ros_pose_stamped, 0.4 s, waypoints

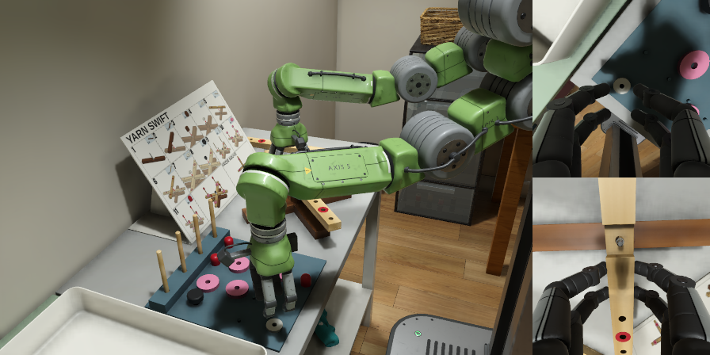R 522 -1 76, -1 2 -100, 75 66 1, 25, tips 19 -21 146, 18 20 146, -18 20 146, -18 -21 146. L 399 453 76, 0 0 -100, 63 -77 0, 27, tips 19 22 147, 18 -22 147, -18 -21 147, -18 21 147. Base. Camera 143 1050 703, 34 -80 -49, -93 -36 -5
right_pose: {position: {x: 0.5222, y: -0.0012, z: 0.0758}, orientation: {x: -0.413, y: -0.911, z: -0.008, w: 0.007}}
right_gripper: {position: 0.0249}
right_thumb: {thumb_x: 0.0186, thumb_y: -0.0209, thumb_z: 0.1455}
right_index: {index_x: 0.0184, index_y: 0.0201, index_z: 0.1457}
right_middle: {middle_x: -0.0184, middle_y: 0.0203, middle_z: 0.1457}
right_ring: {ring_x: -0.0184, ring_y: -0.0206, ring_z: 0.1461}
left_pose: {position: {x: 0.3988, y: 0.4533, z: 0.0764}, orientation: {x: 0.942, y: 0.337, z: 0.000, w: 0.000}}
left_gripper: {position: 0.0273}
left_thumb: {thumb_x: 0.0187, thumb_y: 0.0217, thumb_z: 0.1467}
left_index: {index_x: 0.0184, index_y: -0.0216, index_z: 0.1469}
left_middle: {middle_x: -0.0184, middle_y: -0.0213, middle_z: 0.1465}
left_ring: {ring_x: -0.0184, ring_y: 0.0213, ring_z: 0.1466}
base: {forward: 0.0000, left: 0.0000, turn_left: 0.000}

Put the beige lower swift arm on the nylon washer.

right_pose: {position: {x: 0.5222, y: -0.0015, z: 0.0740}, orientation: {x: -0.413, y: -0.911, z: -0.008, w: 0.008}}
right_gripper: {position: 0.0063}
right_thumb: {thumb_x: 0.0186, thumb_y: -0.0218, thumb_z: 0.1455}
right_index: {index_x: 0.0184, index_y: 0.0191, index_z: 0.1457}
right_middle: {middle_x: -0.0184, middle_y: 0.0193, middle_z: 0.1457}
right_ring: {ring_x: -0.0184, ring_y: -0.0196, ring_z: 0.1461}
left_pose: {position: {x: 0.3987, y: 0.4531, z: 0.0766}, orientation: {x: 0.942, y: 0.337, z: 0.000, w: 0.000}}
left_gripper: {position: 0.0271}
left_thumb: {thumb_x: 0.0185, thumb_y: 0.0213, thumb_z: 0.1468}
left_index: {index_x: 0.0184, index_y: -0.0212, index_z: 0.1468}
left_middle: {middle_x: -0.0184, middle_y: -0.0209, middle_z: 0.1469}
left_ring: {ring_x: -0.0184, ring_y: 0.0212, ring_z: 0.1468}
base: {forward: 0.0001, left: 0.0000, turn_left: 0.000}
